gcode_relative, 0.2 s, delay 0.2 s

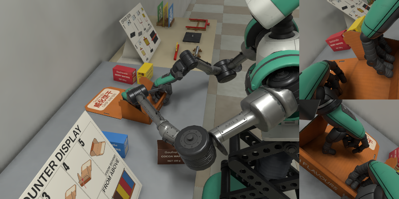R 463 -54 26, -3 5 -100, 100 -4 -3, 22, tips 16 36 123, 20 74 125, 4 74 125, -13 69 121, -26 71 109. L 566 -13 9, 4 -28 -96, -53 81 -25, 31, tips 16 -15 108, 16 -77 108, 6 -44 74, -10 -41 66, -21 -39 60. Base. Camera 271 911 683, 21 -81 -55, -97 -24 -1

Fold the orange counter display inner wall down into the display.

T1 G91 G1 X-0.3 Y0.3 Z0.5 A-0.1 B-0.4 C0.0 S19.4
T1 M100 (ring) -0.1 0.7 1.1
T2 G91 G1 X0.0 Y0.0 Z0.0 A0.0 B0.0 C0.0 S36.3
